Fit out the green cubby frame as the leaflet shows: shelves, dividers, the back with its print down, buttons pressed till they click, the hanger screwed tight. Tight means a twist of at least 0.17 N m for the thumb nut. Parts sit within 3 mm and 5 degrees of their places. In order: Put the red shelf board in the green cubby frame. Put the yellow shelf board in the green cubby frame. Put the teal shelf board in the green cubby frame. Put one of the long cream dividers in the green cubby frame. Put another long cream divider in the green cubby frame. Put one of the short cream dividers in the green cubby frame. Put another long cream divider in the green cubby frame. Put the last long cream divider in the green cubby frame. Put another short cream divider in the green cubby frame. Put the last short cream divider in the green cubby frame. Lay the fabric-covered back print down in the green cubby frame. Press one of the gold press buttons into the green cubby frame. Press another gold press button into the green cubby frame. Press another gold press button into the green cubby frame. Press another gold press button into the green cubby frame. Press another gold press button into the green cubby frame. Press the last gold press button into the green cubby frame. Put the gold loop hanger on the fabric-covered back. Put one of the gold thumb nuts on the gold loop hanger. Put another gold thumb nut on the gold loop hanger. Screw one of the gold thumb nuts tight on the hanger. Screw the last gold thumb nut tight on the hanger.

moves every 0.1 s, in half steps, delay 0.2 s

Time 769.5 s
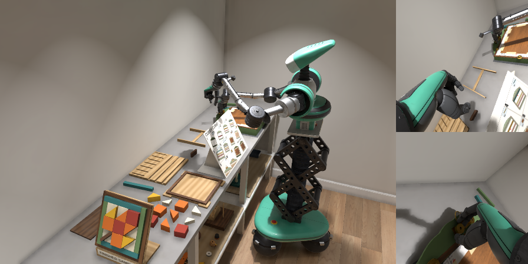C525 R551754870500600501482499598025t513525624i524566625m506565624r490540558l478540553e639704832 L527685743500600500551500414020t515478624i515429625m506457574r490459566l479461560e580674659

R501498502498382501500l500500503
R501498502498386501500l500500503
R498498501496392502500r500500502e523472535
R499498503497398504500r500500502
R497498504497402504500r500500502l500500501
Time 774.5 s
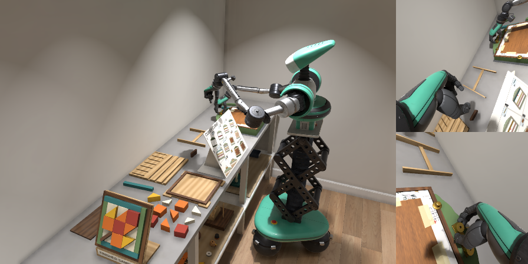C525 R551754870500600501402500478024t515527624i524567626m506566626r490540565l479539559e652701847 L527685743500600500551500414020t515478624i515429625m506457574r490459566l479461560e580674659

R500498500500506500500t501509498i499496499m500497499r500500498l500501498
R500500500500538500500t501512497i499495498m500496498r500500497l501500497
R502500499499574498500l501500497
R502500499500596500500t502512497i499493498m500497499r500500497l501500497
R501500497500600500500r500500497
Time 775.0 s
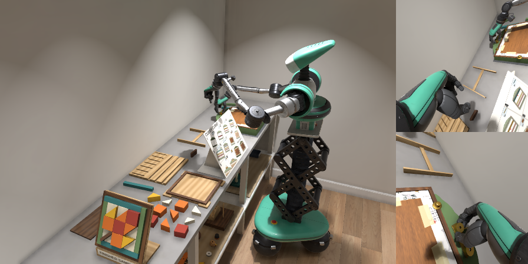C525 R551754870500600500400500490017t514531624i524563625m506561624r490540563l479539557e652701847 L527685743500600500551500414020t515478624i515429625m506457574r490459566l479461560e580674659

R499500498500604500500m499496499r500500497l500500498
R499500498500612500500r500500497l500500498
R499500498502618499500t504511497l500500498
R497498499501620497500t504510497m500497499r500501497l500501498
R497498499501610497500i499494498m500498499
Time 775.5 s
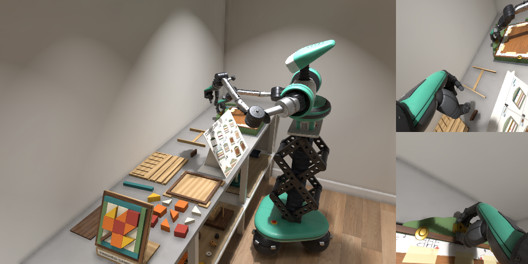C525 R551754870500600499431500573016t513531624i524563625m506561624r491540559l479539554e655707845 L528685743500600500551500414020t515478624i515429625m506457574r490459566l479461560e580674659

R497498499501588497500t504510498i499495499l500501499
R498498501502570499500r499501499l500501499
R498498501502560499500t505512497
R498498501501552497500t504509498i499497499
R498498501501532497500t501502500i500499500m500499500r501500500
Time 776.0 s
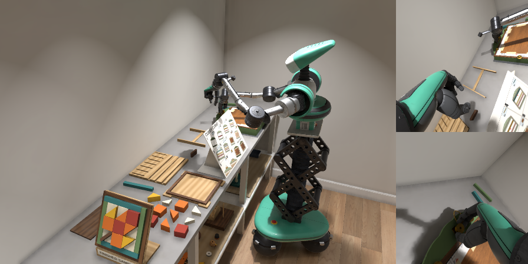C525 R551754869499600500505500600016t513530625i524562625m506561624r490542557l478541551e636702830 L528685743500600500551500414020t515478624i515429625m506457574r490459566l479461560e580674659

R498498501501506497500t500499500i500501500m500501500l500499501
R500498500500476500500t501499500i500502500m500502500
R502500499500454500500t501498500i500503500m500502500
R504502500500444500500t501498500i500503500m500502500
R502500499499438498500t500497500i500503500m500503500
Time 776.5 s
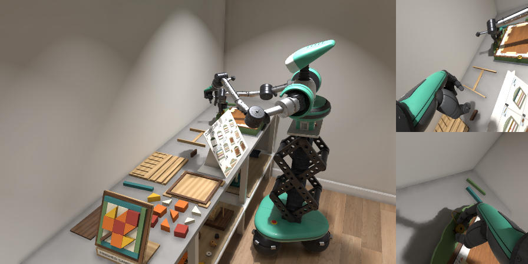C525 R550753869500600500513500599020t512528625i524563626m506563625r491542557l478540552e630696825 L527685743500600500551500414020t515478624i515429625m506457574r490459566l479461560e580674659

R502502499497420499500e574536558
R502502499498398501500t501499500i500502500r499499502l501500502
R503502501498384501500t502500500m500501501r500497503
R503498501498382501500t502501500m501502501r499499506l501499505
R501498502499388503500r500500504
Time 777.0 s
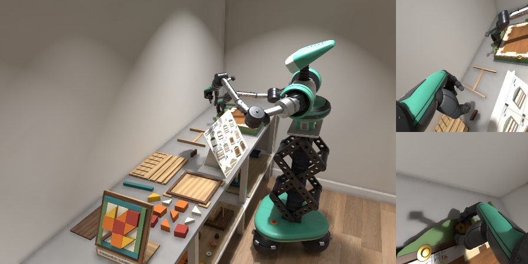C525 R551754869501600500445500584027t513525625i524567626m506566625r490541558l479540553e647707839 L527685743500600500551500414020t515478624i515429625m506457574r490459566l479461560e580675659

R499498503499396503500r500500503l500500504e522472534
R499498503499402503500m500501500r500500502l500500502
R500498504498404501500r500500502
R498498501496412502500t501505500i500496500m500496500r500501503l500500501
R496496500497446504500t501506500i500494500m500495500l500500501
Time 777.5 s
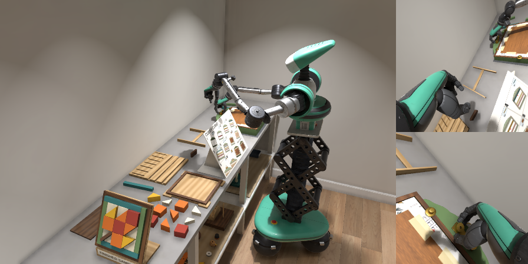C525 R551754870501600501400501506027t514526625i524568626m506568625r490540564l479539558e656704848 L527685743500600500551500414020t515478624i515429625m506457574r490459566l479461560e580674659

R497498499499480503500m500495500
Rt500505498i500499499m500499499r499500500
R502500499500508500500t500510497i499498498m500498498r500500497l500500498
R500500500499542498500t500511496i499496498m500497498r500500497l501500497
R500500500499576498500t501511497i499495499r500500497
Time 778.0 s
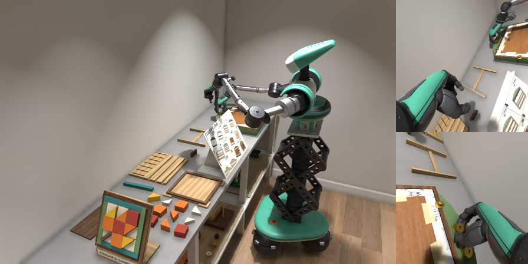C525 R551754870500600501403500474019t515529625i524564625m506563625r490540566l479539559e650700847 L528685743500600500551500414020t515478624i515429625m506457574r490459566l479461560e580674659

R502500499500596500500r500500497l501501497
R502500499501600502500r500500497e518528491
R499500498500602500500m500496499r500500497l500500498
R499500498500608500500r500500497l500500498
R498500501501616497500
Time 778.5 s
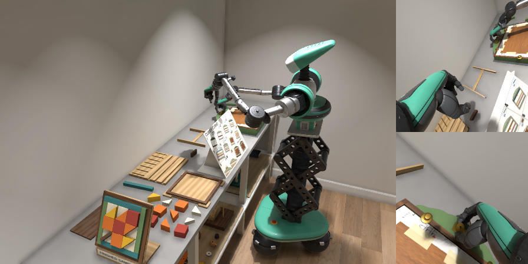C525 R551754870500600500409500542017t514531624i524563625m506563624r490540561l479540555e657705848 L528685743500600500551500414020t515478624i515429625m506457574r490459566l479461560e580674659

R498498501501620497500t503510498r500501497l500501498
R498498501503612496500
R500498500504588498500
R500498500502570499500t504511497r499501499l500501499
R499498503501560497500
